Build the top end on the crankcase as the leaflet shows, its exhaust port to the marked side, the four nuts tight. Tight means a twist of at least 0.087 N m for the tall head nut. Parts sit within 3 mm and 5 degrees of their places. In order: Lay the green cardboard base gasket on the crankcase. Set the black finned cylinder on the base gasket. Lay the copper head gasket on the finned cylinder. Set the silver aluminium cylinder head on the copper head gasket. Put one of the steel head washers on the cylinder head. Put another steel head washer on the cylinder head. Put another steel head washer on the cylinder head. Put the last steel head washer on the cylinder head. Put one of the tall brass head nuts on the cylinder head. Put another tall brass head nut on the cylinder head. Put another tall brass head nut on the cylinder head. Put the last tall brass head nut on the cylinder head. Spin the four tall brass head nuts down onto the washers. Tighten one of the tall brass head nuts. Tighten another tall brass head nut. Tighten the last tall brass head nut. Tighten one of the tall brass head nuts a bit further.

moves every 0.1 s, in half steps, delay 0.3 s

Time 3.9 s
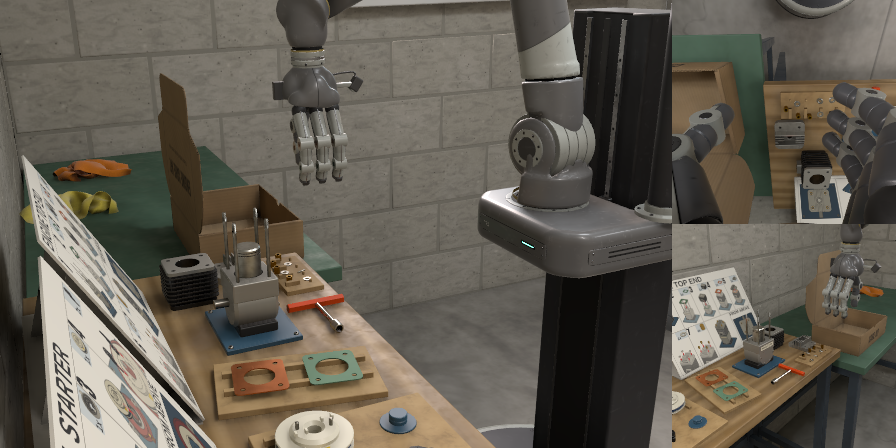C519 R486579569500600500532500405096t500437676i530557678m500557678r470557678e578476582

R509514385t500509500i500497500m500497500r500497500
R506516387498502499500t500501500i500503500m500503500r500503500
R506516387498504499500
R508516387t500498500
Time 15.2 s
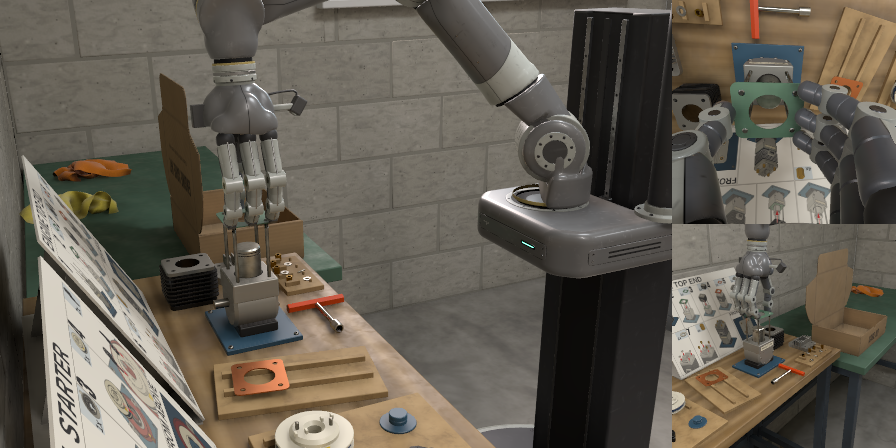C519 R465576501504600492538491408064t500435681i530522678m500522678r470522678e533495575

hold
R500504500
R500510500
R500520500
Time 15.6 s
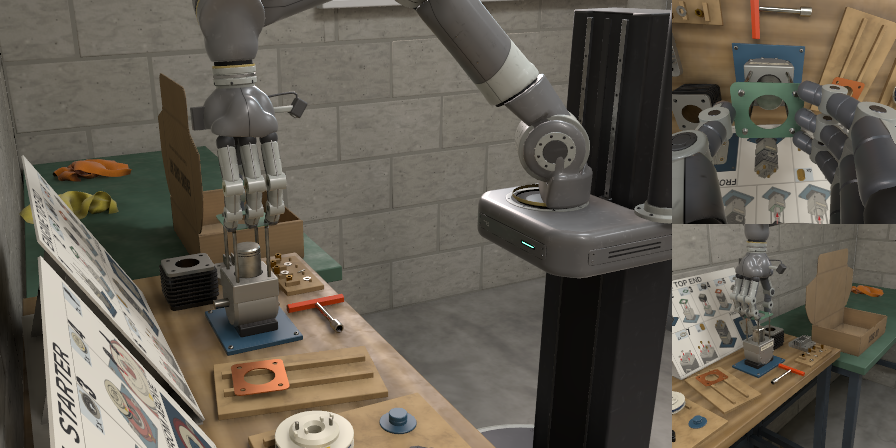C519 R465576501504600492538491408064t500435681i530522678m500522678r470522678e533495575

R500530500
R499538502
R499542502
R500542500
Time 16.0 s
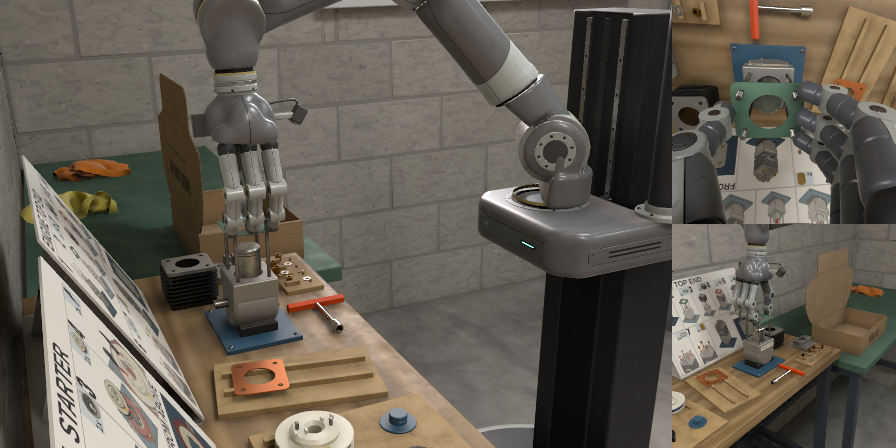C519 R465580501504600492538491408064t500435681i530522678m500522678r470522678e532496575

R500542500m500496499
R500536500
R499528502
R501522503
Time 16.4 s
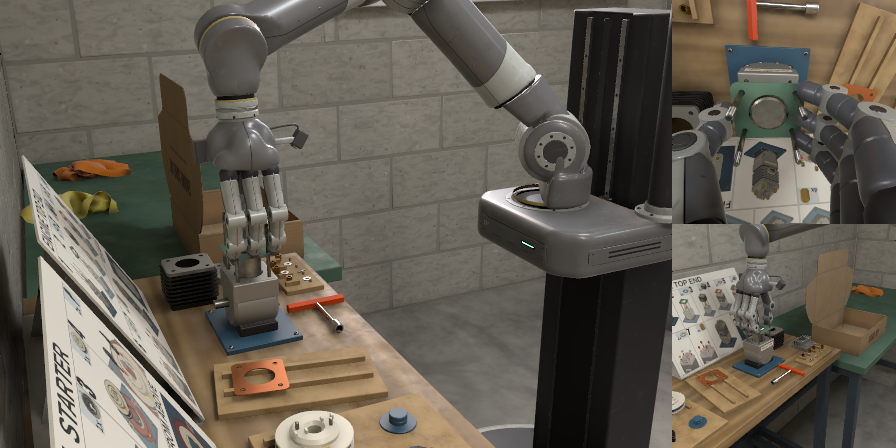C519 R465590501504600492538492408064t500435681i530522678m500522678r470522678e529498576

R500514500i500497499r500497499
R500508500m500497499
R500504500
R499502502
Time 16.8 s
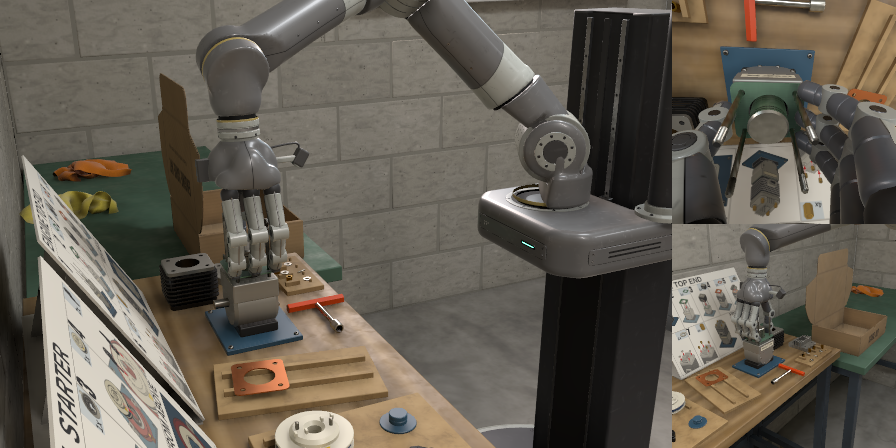C519 R465595501504600492538491408064t500435681i530522678m500522678r470522678e528500576

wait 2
R500500500t500505500i500497499m500497499r500497499
Rt500502500i500499500m500499500r500499500
Rt500499500i500501500m500501500r500501500
Rt500498500i500502500m500502500r500502500
Rt500496500i500504500m500504500r500504500
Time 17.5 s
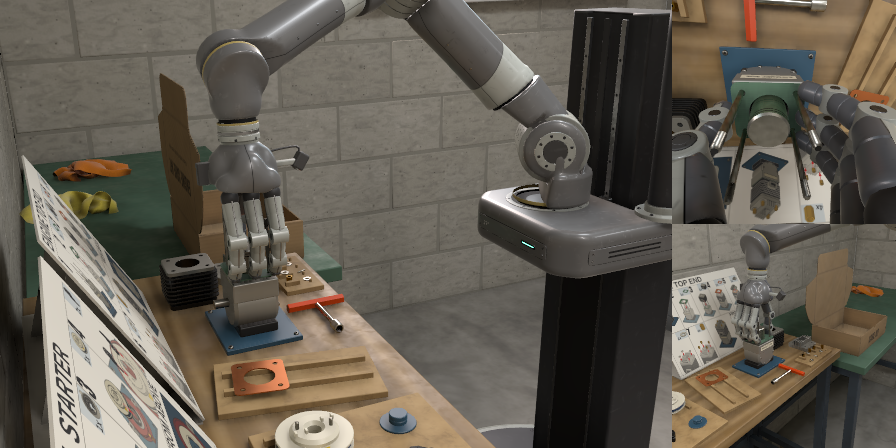C519 R465595501504600492538491408064t500435681i530523678m500522678r470523678e528500576

Rt500495500i500505500m500505500r500505500
Rt500485498i500520500m500520500r500520500
Rt500479496i500535499m500535499r500535499
Rt500484497i500535500m500533501r500535500
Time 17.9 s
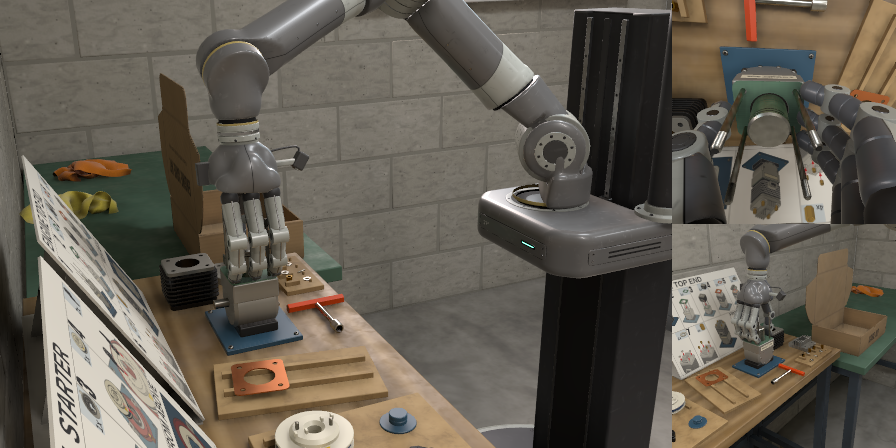C519 R465595502504600492538491408071t500431681i530526679m500526679r470526679e528500576

Rt500490496i500526499m500526499r500526499
Rt500497497
Rt500501498
Rt500503499
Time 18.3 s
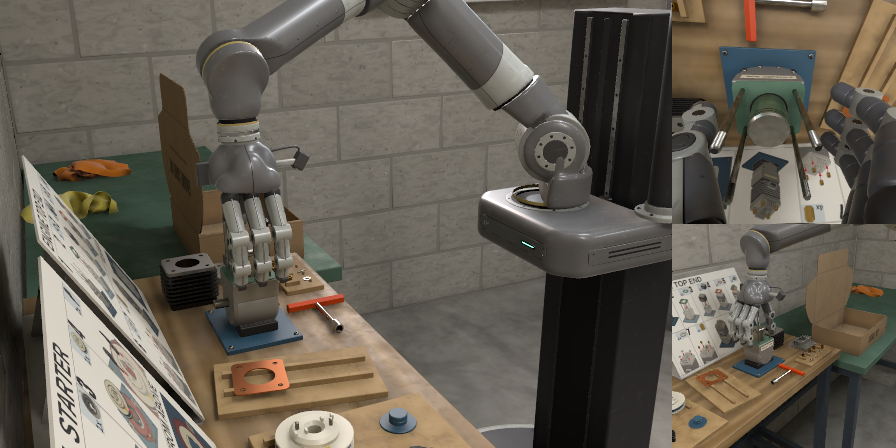C519 R465595501504600492538491408126t500413678i530563679m500562679r470563679e528500576

Rt500505499
Rt500507500
Rt500507500
Rt500507500
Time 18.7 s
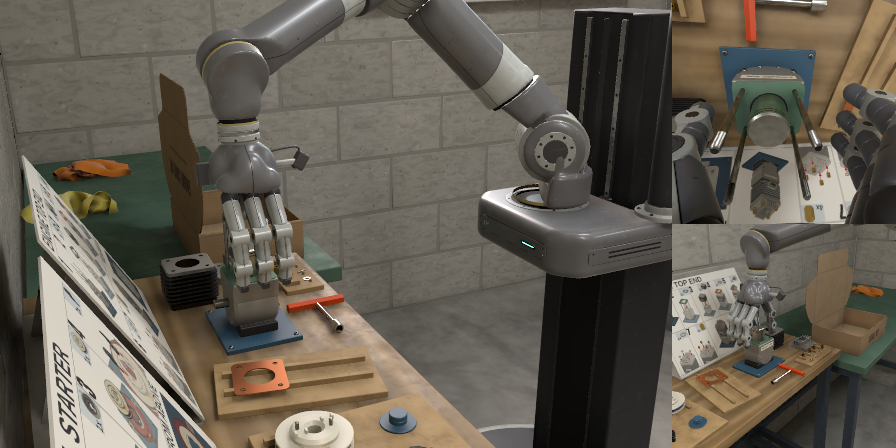C519 R465595501504600492538491408129t500416676i530568678m500568678r470568678e528500576

Rt500507500
Rt500507499
hold
hold
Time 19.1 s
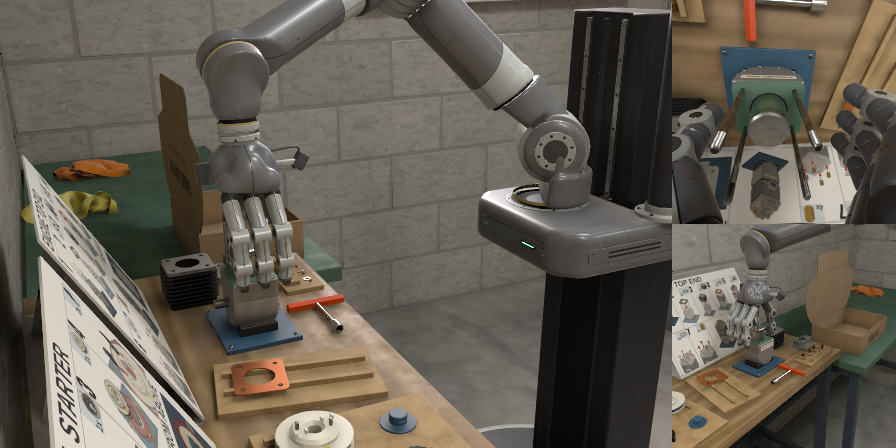C519 R465595501504600492538491408120t500424676i530568678m500568678r470568678e528500576

Rt500501500
R500498500
R500494500
R500490500
R500476500
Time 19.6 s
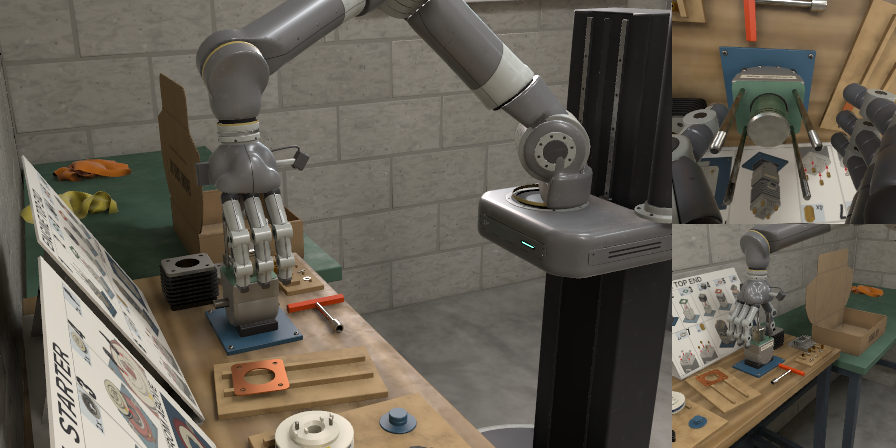C519 R465595501504600492538491408116t500429676i530568678m500568678r470568678e528500576

R499460502e509492505
R496438505e513488504
R490422512502500501500e518484497
R481410519504500501500
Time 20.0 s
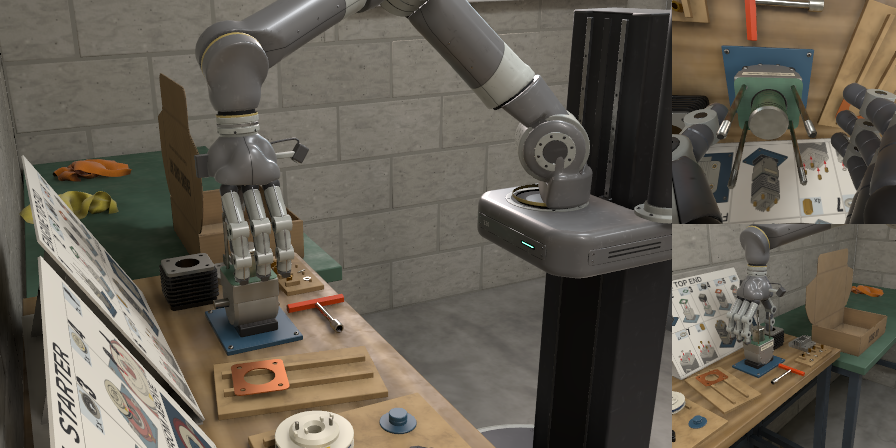C519 R465590501503600492538491408116t500429676i530568678m500568678r470568678e529498576

R470410528504500501500
R455424543504500501500
R444446558
R435478566504500499500
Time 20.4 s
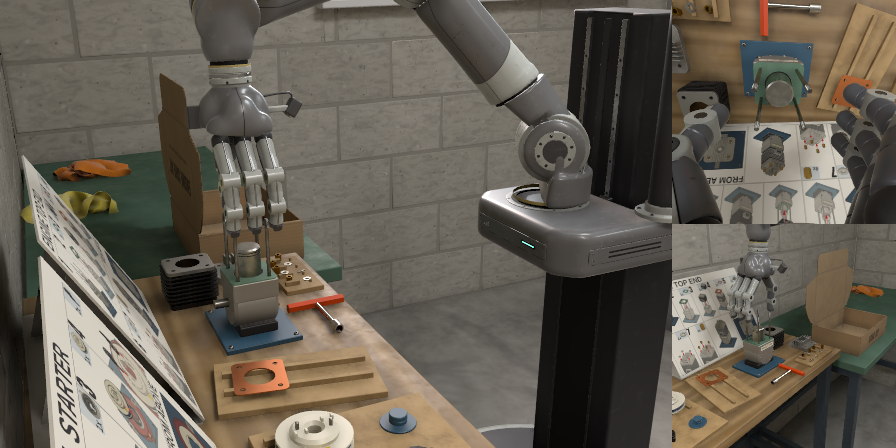C519 R462573505502600493538493408116t500429676i530568678m500568678r470568678e533496576

R432508569
R437540562504500501500
R445564556506500502500e466534521
R456584547e468534523
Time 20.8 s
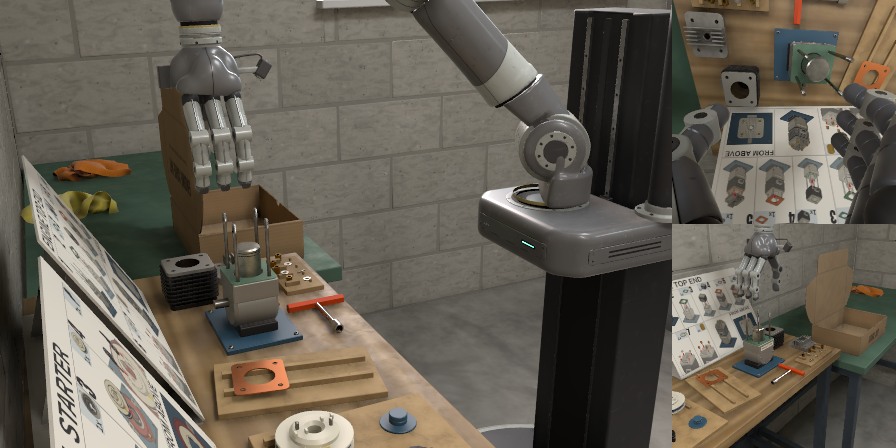C519 R447565520502600496539495408116t500429676i530568678m500568678r470568678e529499576

R466594535503500503500e475530519
R479590521503500503500e480526517
R488580513
R491558508501500503500
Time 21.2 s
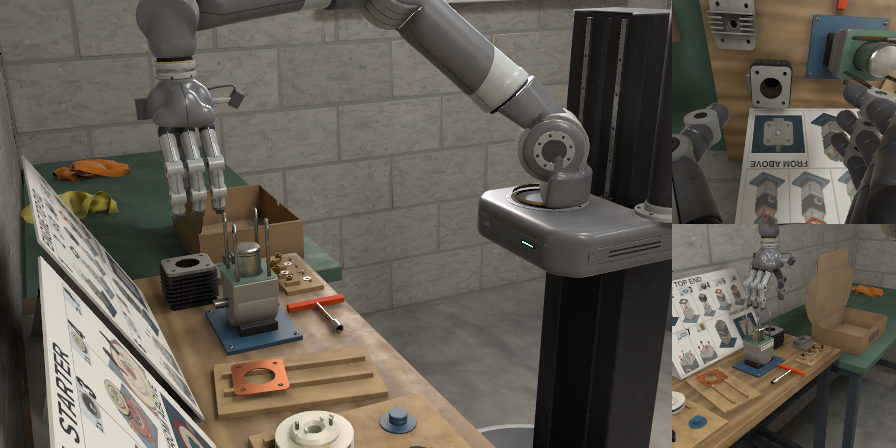C519 R437582530501600499539498408116t500429676i530568678m500568678r470568678e522506580

R497536503501500503500
R501514498
R503504499
hold
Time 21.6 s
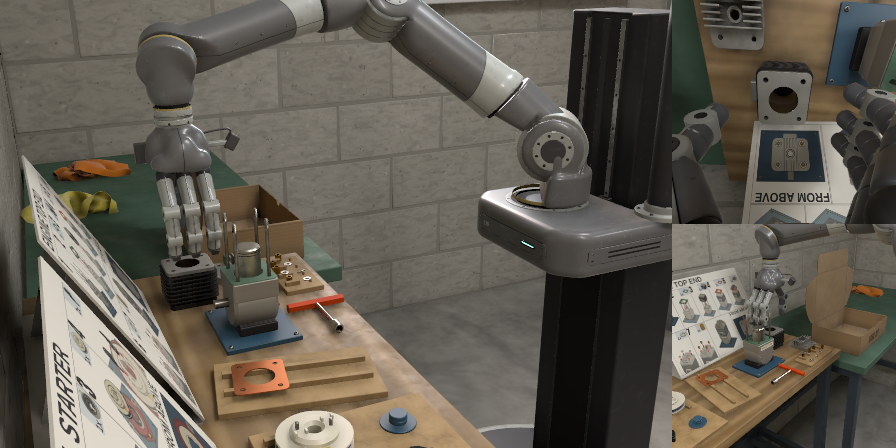C519 R435596532501600500539500408116t500429676i530568678m500568678r470568678e518510582

hold
hold
hold
R500506500t500509500i500491500m500492500r500491500
R498512499t500512500i500488500m500488500r500488500
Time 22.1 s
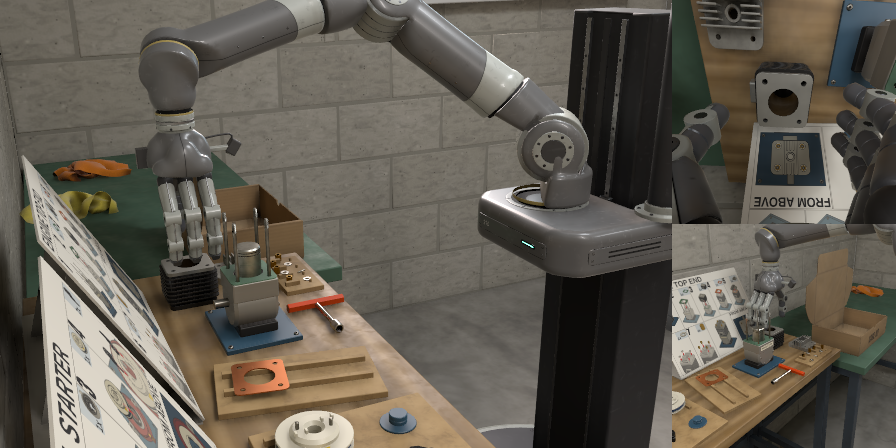C519 R435596532500600500539500408116t500429676i530568678m500568678r470568678e519510582

R498524499t500511500i500489500m500489500r500489500
R498534499t500507500i500495500m500495500
R498540499t500497500m500499500r500499500
R500540500t500506500i500494500m500494500r500494500
R500534500t500502500i500499500m500499500r500499500
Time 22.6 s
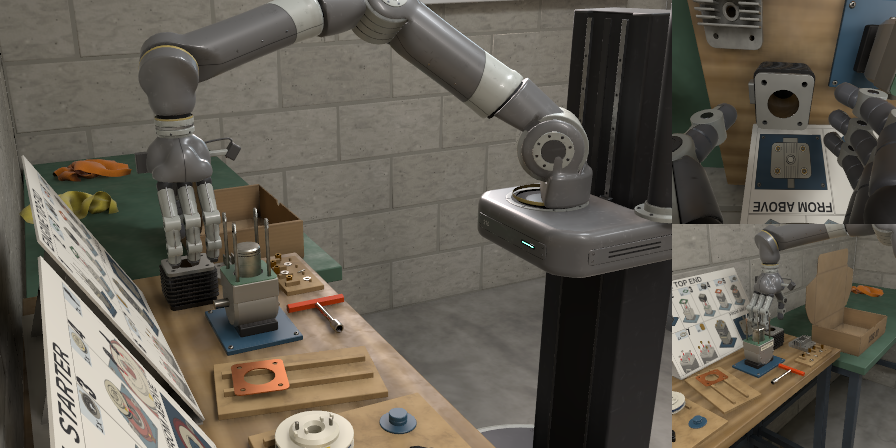C519 R435600532500600500539500408094t500440676i530557678m500557678r470557678e517512582

R500524500t500504500i500498500m500497500r500497500
R500514500t500501500i500502500m500502500r500502500
R500506500
hold
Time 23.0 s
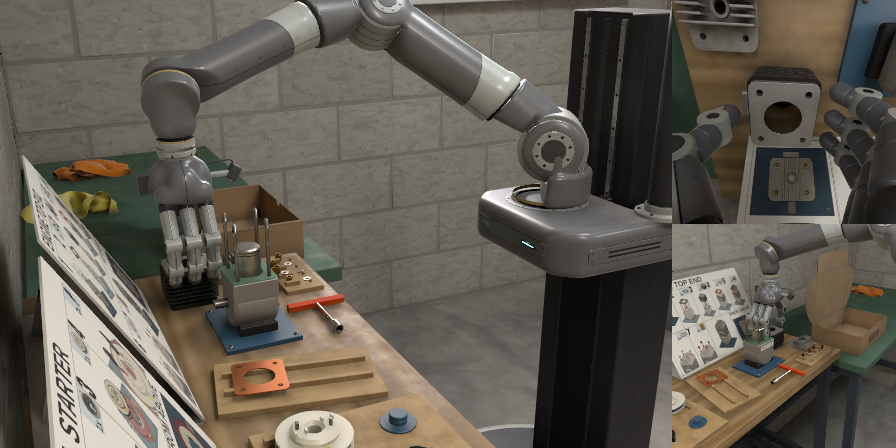C519 R435608532500600500539500408089t500442676i530554678m500554678r470554678e516514583

hold
R500500500t500504500i500496500m500496500r500496500
Rt500505500i500495500m500495500r500495500
Rt500505500i500495500m500495500r500495500
Rt500505500i500495500m500495500r500495500
